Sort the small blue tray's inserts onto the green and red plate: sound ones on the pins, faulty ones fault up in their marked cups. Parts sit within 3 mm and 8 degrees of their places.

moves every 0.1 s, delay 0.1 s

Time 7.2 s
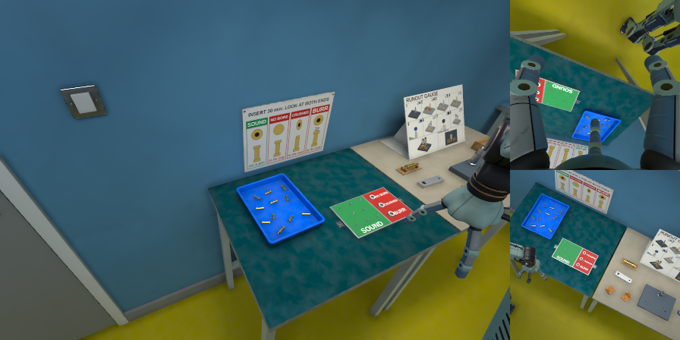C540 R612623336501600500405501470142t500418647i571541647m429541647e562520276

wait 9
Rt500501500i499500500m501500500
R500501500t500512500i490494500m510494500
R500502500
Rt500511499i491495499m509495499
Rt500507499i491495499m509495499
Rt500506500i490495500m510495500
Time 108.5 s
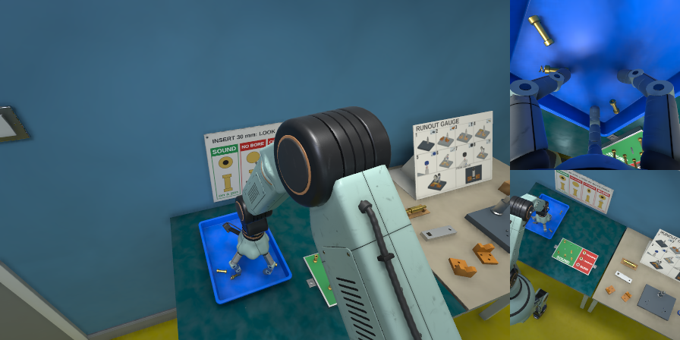C540 R500679355499600500588501548073t500454646i538522647m461522647e522546309

R503501503
R500500500
R499498499t500499500
hold
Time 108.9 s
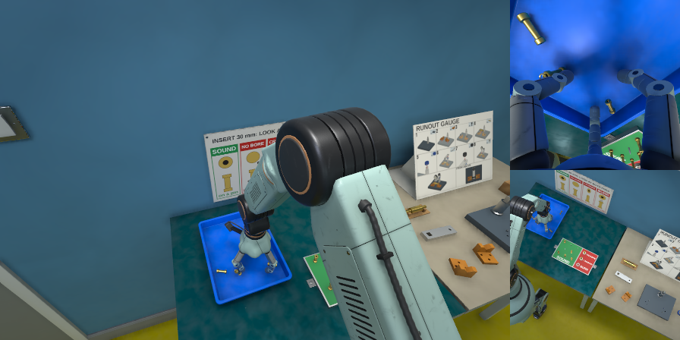C540 R501680356500600500588500548071t500458646i538522647m461522647e523546309

hold
hold
hold
hold
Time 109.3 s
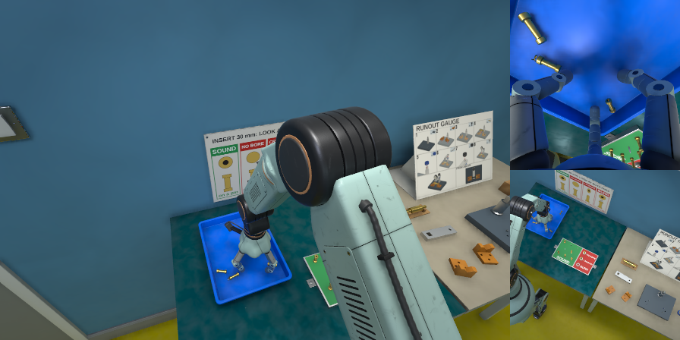C540 R501679356500600500588500548072t500456646i538522647m461522647e523546309

R500494499
R500488500
R506486505500498500500
R512486510500496500500
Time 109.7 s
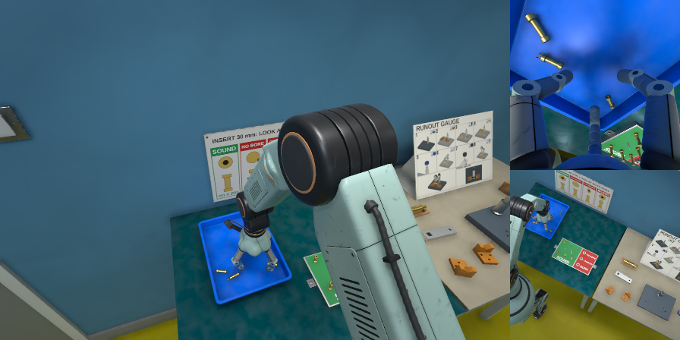C540 R502675357500600500587500549072t500456646i538522647m461522647e524544307

R514488512500496500500
R513490511500496500500
R508494507
R502498502500499500500
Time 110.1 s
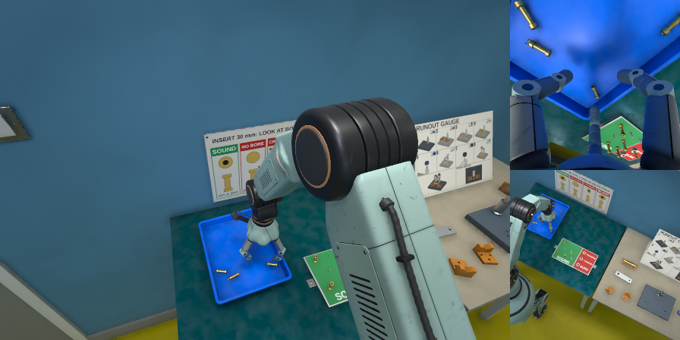C540 R507671361500600500585500553072t500456646i538522647m461522647e527542307

hold
hold
R496509500500496500500
R493518499500492500500
R494518499500494500500
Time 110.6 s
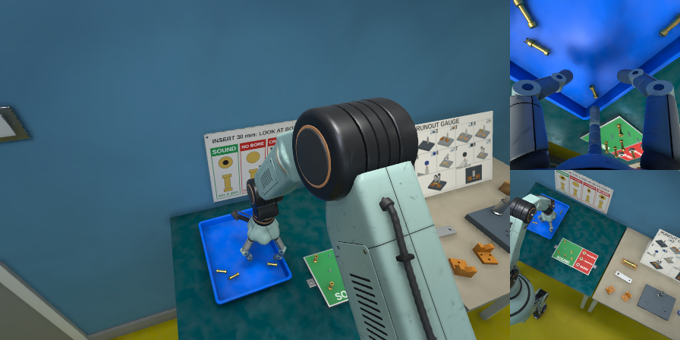C540 R507672361500600500583500556072t500456646i538522647m461522647e527543308

R496513500
R498509500
R499507500
R496504501
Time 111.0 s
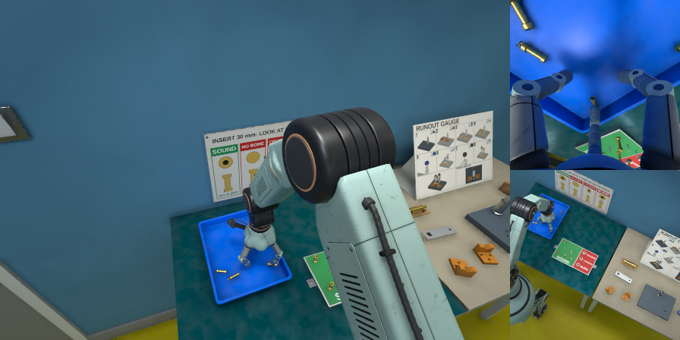C540 R505679361500600500580500560072t500456646i538522647m461522647e525547311

R491502501
R488502502500500500500m502499500
R488502502
R488502501
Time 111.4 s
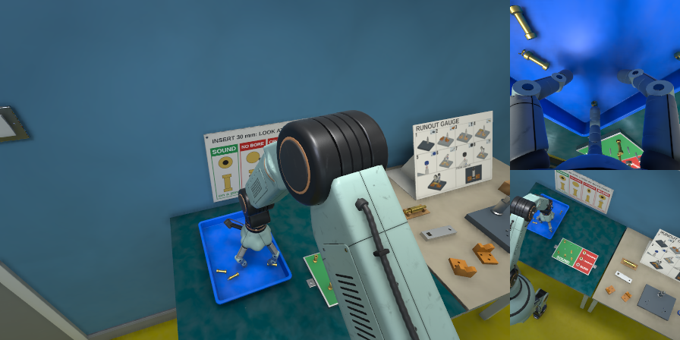C540 R502679361501600500580500560074t500456646i538522647m459523646e523548311

R487501502m504497500
R488501502
R491501501m503498501
hold
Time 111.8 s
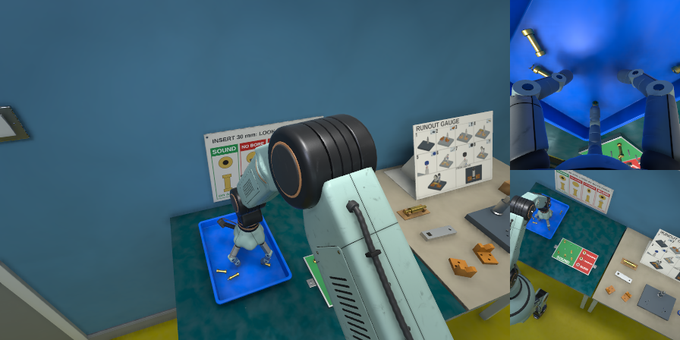C540 R497679362501600500580499560072t500456646i538522647m462522646e520550311

R501500500
Rm503498500
hold
hold
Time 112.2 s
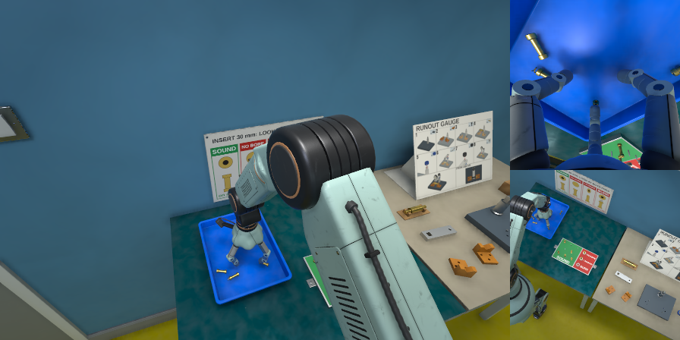C540 R496679362501600500580500560071t500456646i538522647m463521647e520550311

R501494500m501499500
R502489499500501500500t500504496i495497493m500500501
R503491497500506500500t500509492i490494486m498501500
R505496495500512500500t500512487i491494487
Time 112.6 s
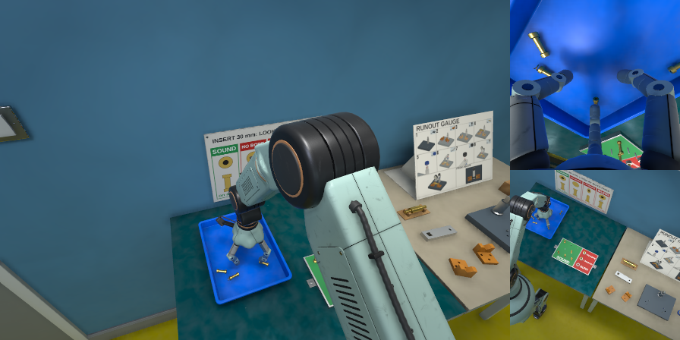C540 R497677362500600500580500560069t500457646i537521646m464521647e521548310

R506498494500515500500t500510490i491495492
R505498494500515500500t500507494i491495497
R505498493500514500500t500504498i491495499
R505498493500515500500i495497500
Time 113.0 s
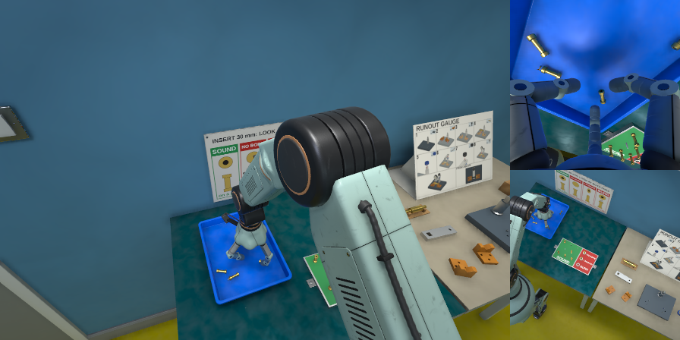C540 R499675359500600500591500542052t500470633i524514633m462522647e522546308

R505498494500515500500t500502500i496497500
R505498495500515500500t500503500i496498500
R504498495500515500500t500504500
R505498494500515500500t500504500
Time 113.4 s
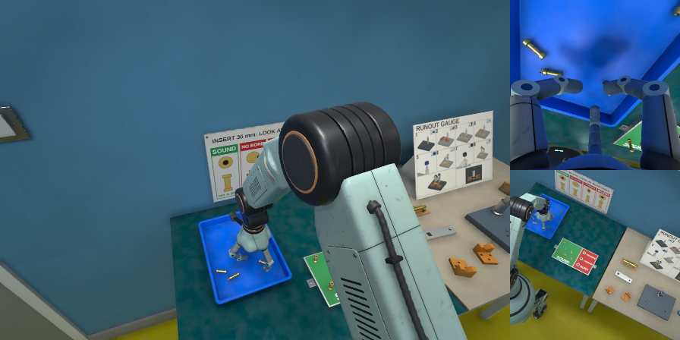C540 R501674357500600500598500521045t500474633i518510633m462522647e524543307

R505498494500515500500t500503500
R505498494500515500500t500503500m501499500
R505499494500514500500t500508497i493496495m512493497
R505499494500512500500t500504500i500499500m504498494
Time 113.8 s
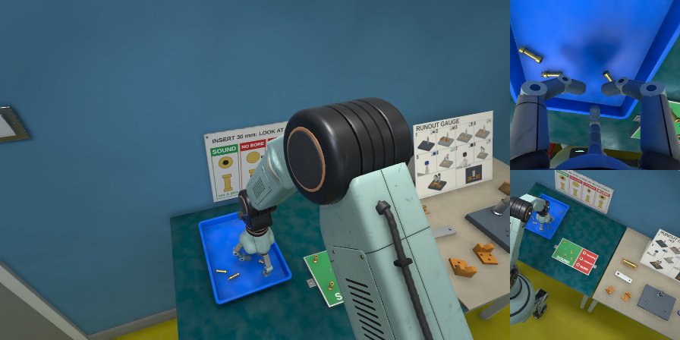C540 R503673354500600501600500495039t500478633i516509632m462521647e525541305

R504500496499507499500i501500501m508496487
R501500499500503499500m505498488
R500500500m507496492
Rm508495497
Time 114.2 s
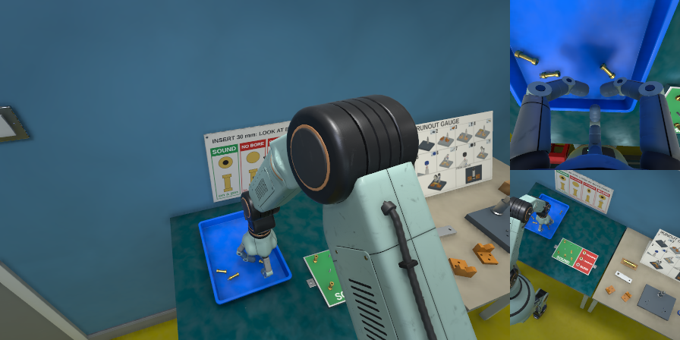C540 R504673352500600500599500486029t500482633i515508632m472516635e525541305

Rm510494499
Rt500506496i490495494m510494495
Rt500501500i500501500m504498500
Rt500501499i497499498m503498499
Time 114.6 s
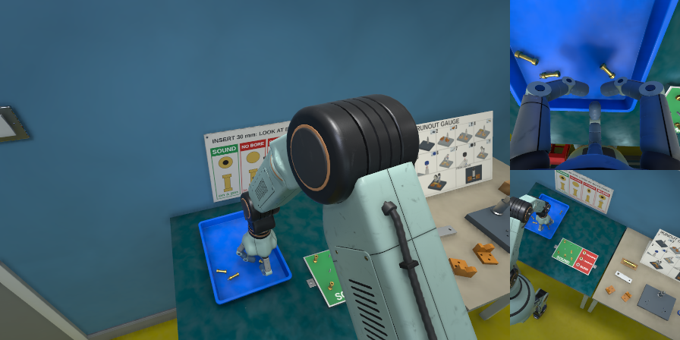C540 R504673352500600501599500486020t500483632i514508632m482510632e525540304

Rt500497502i505503503m500500503
hold
Rm500500501
hold
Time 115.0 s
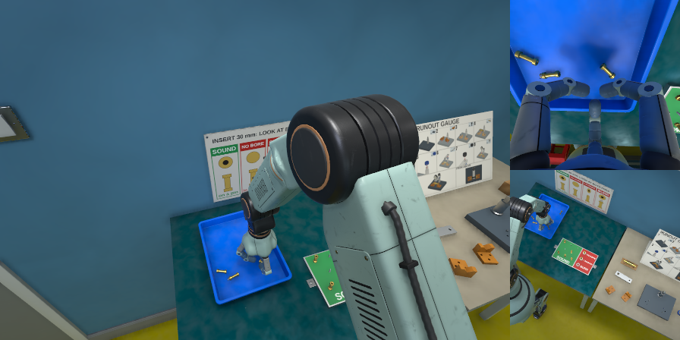C540 R504673352500600501599500486019t500483632i514508632m484509633e525541304

hold
R500505504500505501500
R501511507500509502500
R501513509500511502500
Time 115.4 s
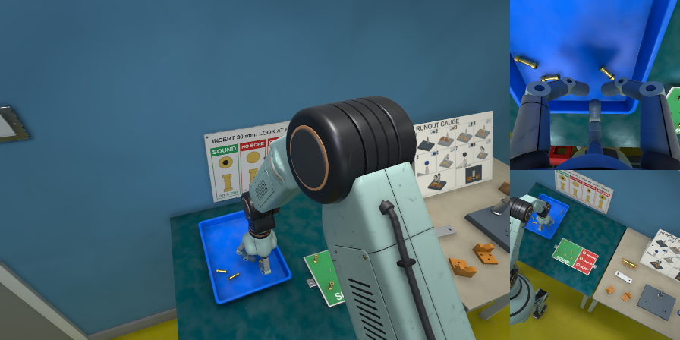C540 R504675354499600501598501481020t500482633i515509633m484509633e525541305

R501513509500512501500
R501513508500511501500
R501513508501510502500
R502513507501507501500
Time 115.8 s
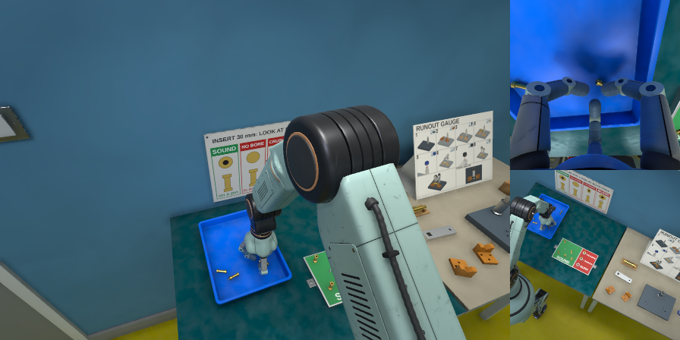C540 R505681357497600501593503465020t500482633i515509633m484509633e525546310

R502511505t500505500i496497500m504498500
R501509502
R500505501t500505500i495497500m504498500
R500502500t500504500i495497500m504497500
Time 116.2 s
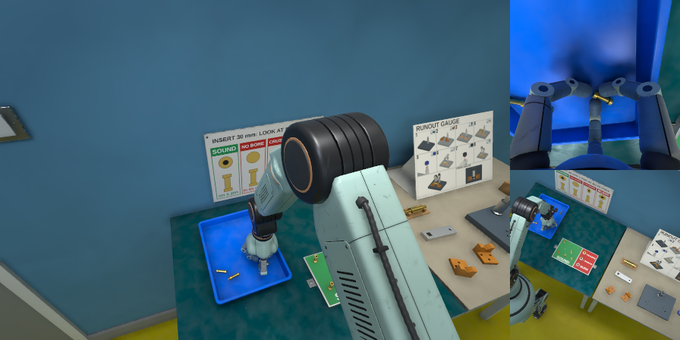C540 R505685359497600501592503461013t500487633i512507633m487508633e525550313

Rt500504500i495497500m504497500
Rt500504500i499500500m502499500
Rt500501498i497499497m503499497
Rt500504496i494497495m506497495
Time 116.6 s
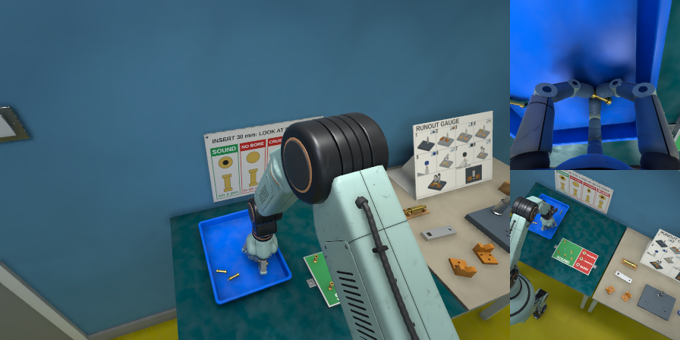C540 R505685359497600502592504461007t500489633i510506633m489506633e525550313

Rt500506495i491494493m509495493
Rm508495494
R500495500
R501489500499498499500t500505496i493496495m507496495
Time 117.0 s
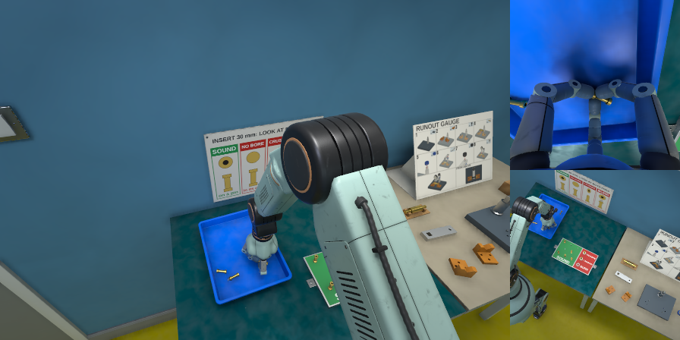C540 R505685359497600501592503461005t500490632i509505632m490505631e525550313

R505483499498489496500
R508479499496480493500
R511480498494475492500
R514482498493472491500
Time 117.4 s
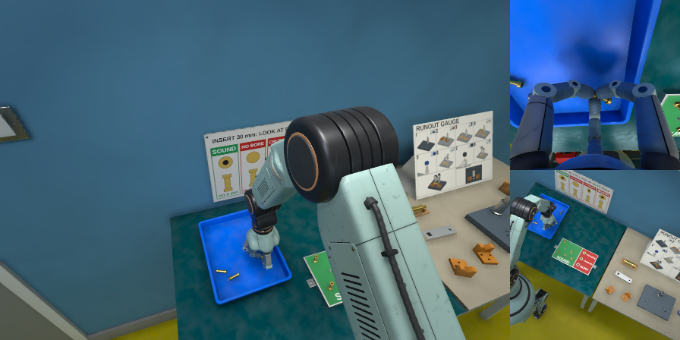C540 R509676358506600496599494485005t500490632i508505632m490505631e525546310

R517485497491470490500
R518488497490470491500
R518490497488470492500
R518491497487471492500
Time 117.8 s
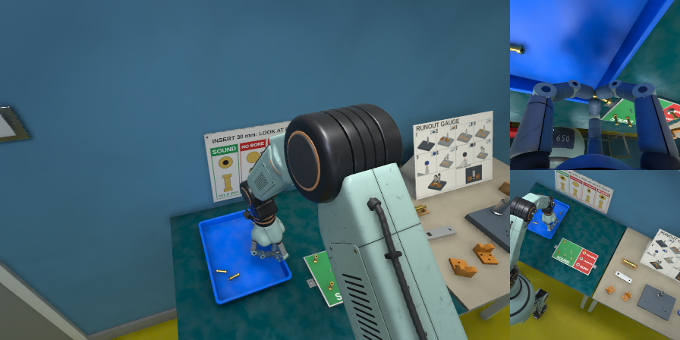C540 R516671357520597489595483526005t500490632i508505632m490505631e525545309

R519493497486471492500
R519495497485472493500
R520495496483473494500
R520496496482473494500i493494495m507497496
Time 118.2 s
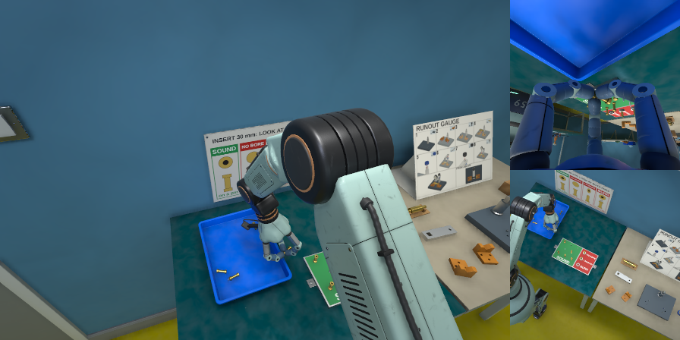C540 R525668355537591481572485567005t500490632i508505632m490505631e524547311

R520497496481473495500
R519497497480474496500
R520498497479476496500
R520500496478476496500
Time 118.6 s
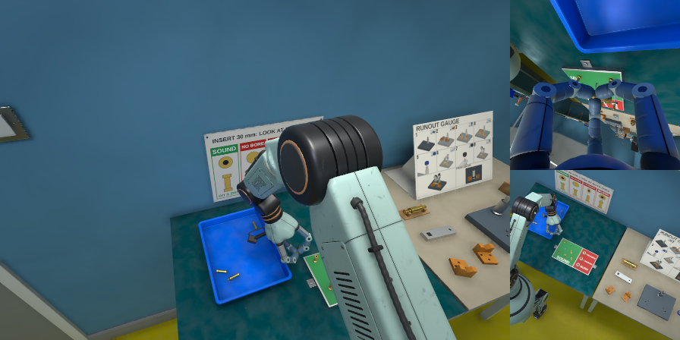C540 R534666353552581474539505592005t500490632i509504632m491505631e524551314

R520500496477477497500
R519500496476478498500
R520501496475479498500
R520502497475480499500
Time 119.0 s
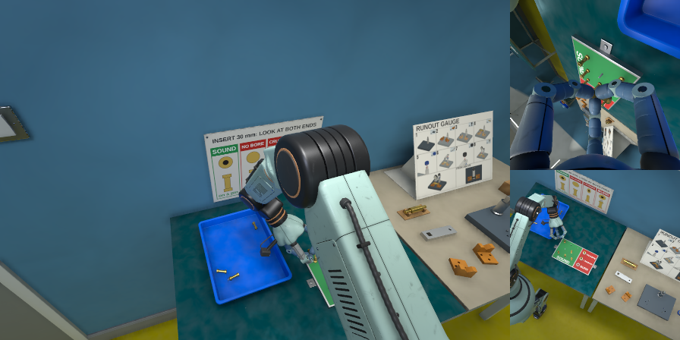C540 R544666351565568467507538592005t500490632i509504632m491505631e523556317

R519503497474481499500
R518504497473482499500
R518505496471483500500
R518506496471484500500
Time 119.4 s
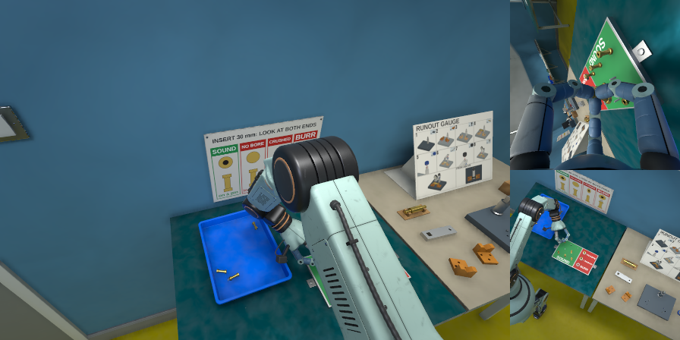C540 R553667349577551462482575564005t500490632i509504632m491505631e523566323

R517507497470486500500
R516509497471488500500
R513511498475490501500
R509512498481493501500
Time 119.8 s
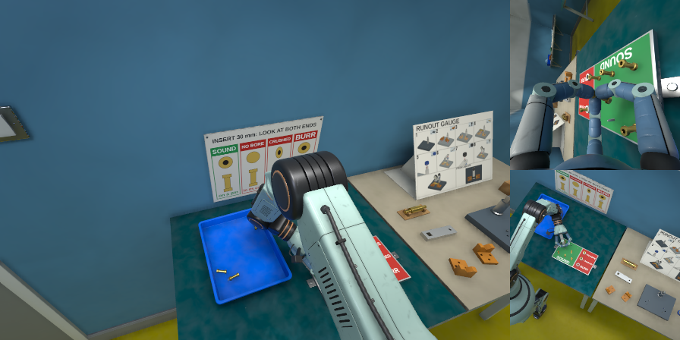C540 R560670348584535458473593524005t500490632i508504632m491506631e523576327

R504508499489496500500
hold
R500500500
hold
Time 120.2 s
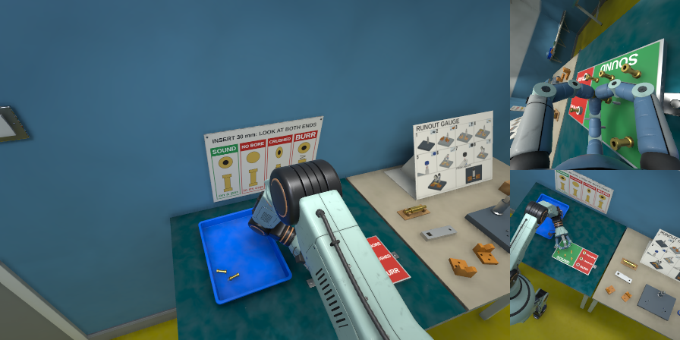C540 R561672348585531458472595513005t500490632i508504632m491506631e523580329

hold
R500502501
R500504501m506496496
R500504501
R500504501
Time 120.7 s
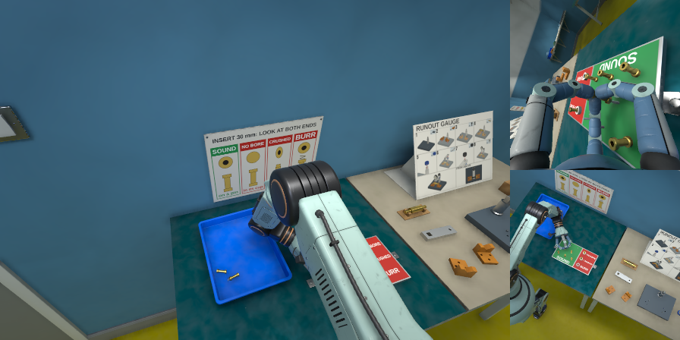C540 R561673348585531458472595513005t500490632i508504632m491505632e522580329

R500504500
R500504500
hold
hold
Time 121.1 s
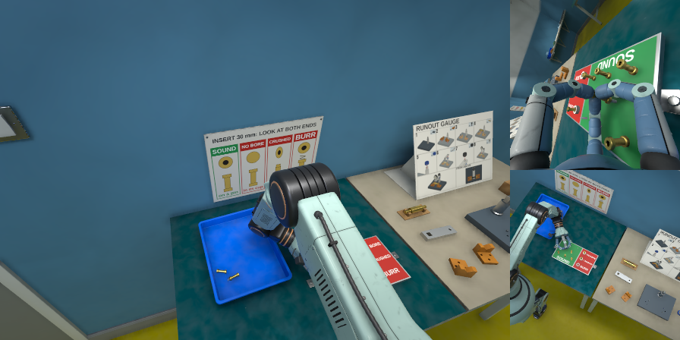C540 R561675348585531458472595514005t500489632i508504632m491505632e522582329

hold
R498500501
R496501502
R496501502501500502500
R496501502503500506500
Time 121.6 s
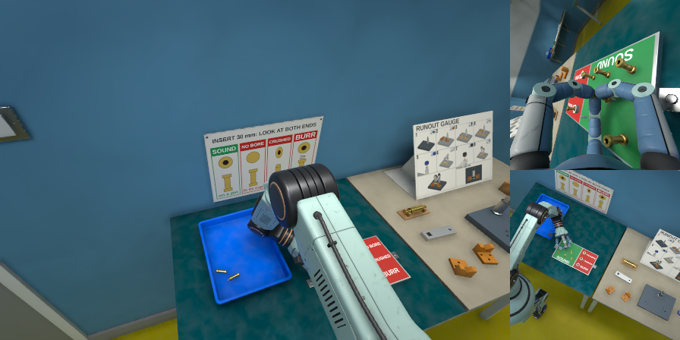C540 R561675348585531458472595514005t500489632i509504632m490505632e522583329

R497502501507500513500
R499503500510500520500
R500503500512501525500
R500505500513501526500
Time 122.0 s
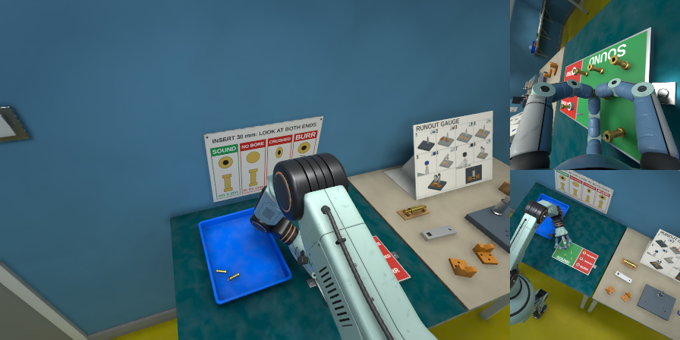C540 R560676349578549462456587521007t500488632i510503633m489505633e525573327

R500505500509500517500
Ri491498493m509498493
Rt500506499i494500496m505499496
Rt500505500i496501498m503500498
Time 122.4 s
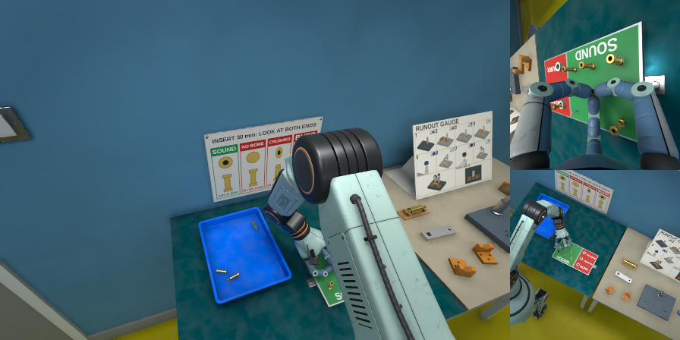C540 R559677349564570469437571532007t500486631i510502632m490504632e530560322

Rt500503500i497500498
Rt500499500i499499499m501499499
Rt500497500i501499500m499499500
Rt500495500i503500500m497500500
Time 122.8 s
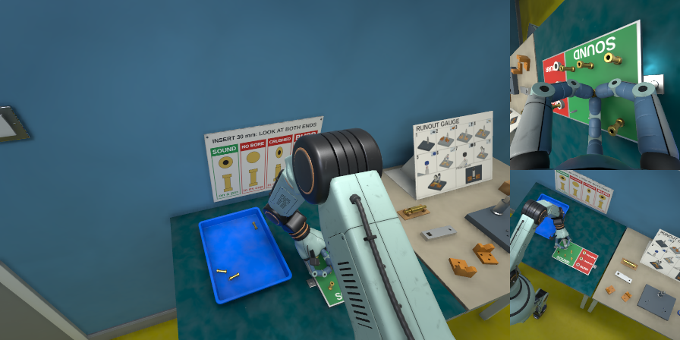C540 R559677349564571469437571532007t500488631i510504632m490506632e530560322

Rt500495500i504501500m496501500
Rt500497500
Rt500501500i502501500m498501500
Rt500500501i503503501m498502501
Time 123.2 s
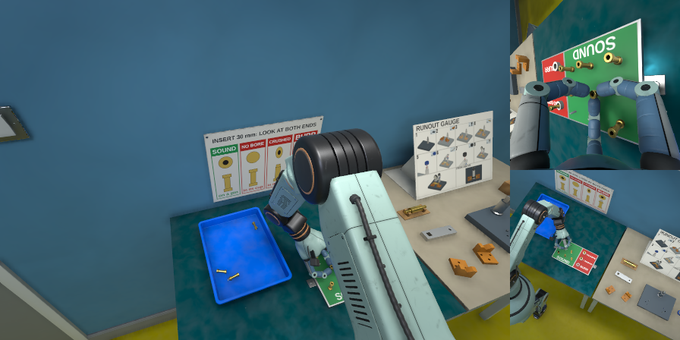C540 R559678349564571469437571532015t500483631i513504632m487506631e530560322

Ri502504500m498502501
Rt500499501m498502501
hold
hold
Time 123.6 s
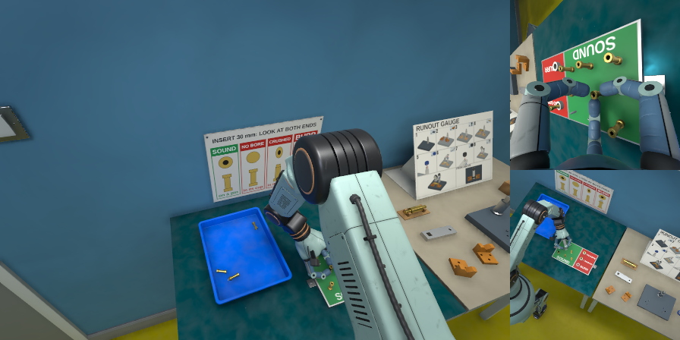C540 R559678349564571469437571532019t500483632i515508632m485508632e530560322

R500494501
R498487501500501500500m500501500
R493481501505505501500
R486479502511509502500t500494500i505504500m495503500
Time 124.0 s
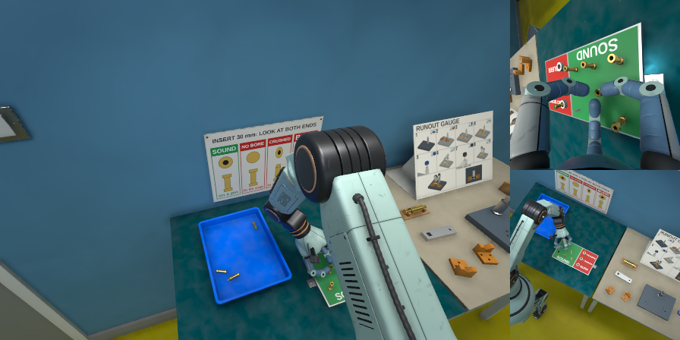C540 R558673349562572469437569536019t500482632i515508632m485509632e531556320

R477480503516515503500t500485502i515510504m485509504
R468484503519520504500t500481510i519512513m481511513
R463489504519522505500t500480514
R460492505519522506500i511506509m489506509
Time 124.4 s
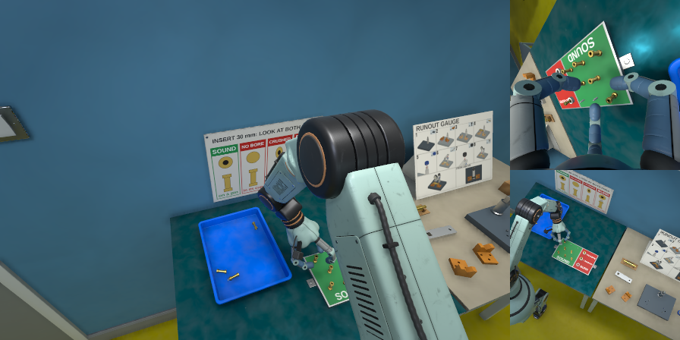C540 R545666351550583475448552568060t500463642i533520643m467519643e529547313

R459495506518523506500
R457496505517524507500
R455499506516525508500
R455500506515525508500t500499499
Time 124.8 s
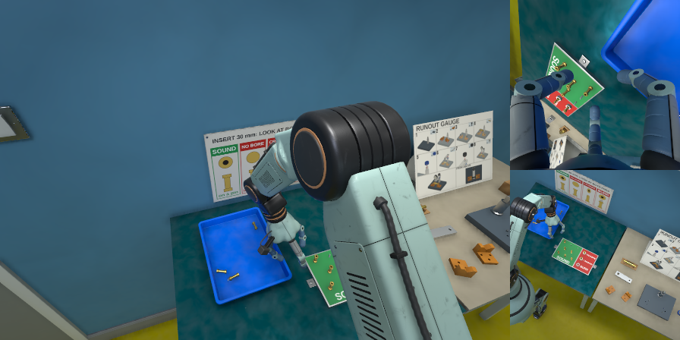C540 R525665354534592483474526593071t500457647i538522646m462522646e526544308

R454502506514526509500
R453504506513526510500
R453505506511525510500
R453506506510525510500
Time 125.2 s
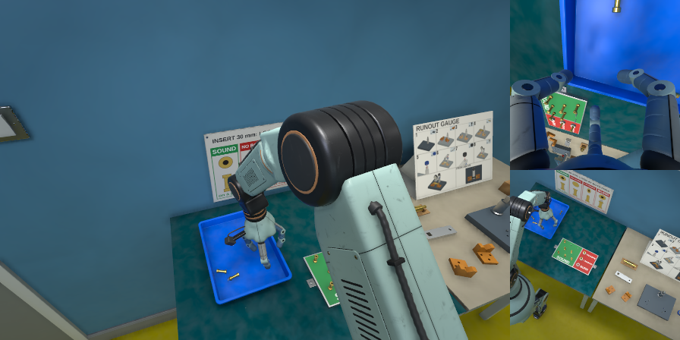C540 R507666356519598491505508600072t500456646i538522646m462522646e523543306

R456508506508523510500
R460510505506520509500
R467509504505516507500
R476508503503511506500
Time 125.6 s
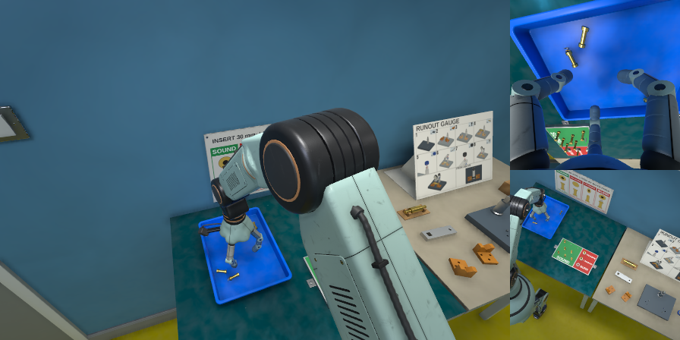C540 R488669359504600498537500593072t500456646i538522646m462522646e518545306

R487505502501506504500
hold
hold
hold
